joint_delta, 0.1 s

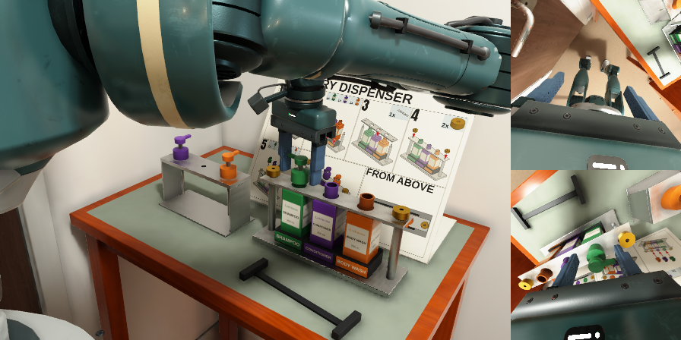R joints 64 57 -74 101 -105 86 -94, 451 -296 916, 0 0 -100, 70 71 -1, 65. L joints 167 9 -138 129 -20 49 -126, 279 73 1137, 0 0 -100, 0 -100 0, 110. Torso joints 453. Base. Camera -291 -303 1257, 90 10 -42, 12 -99 1

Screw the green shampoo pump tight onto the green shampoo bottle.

R515504477500508488231500 L498498499501499496501500 T502 B500500500
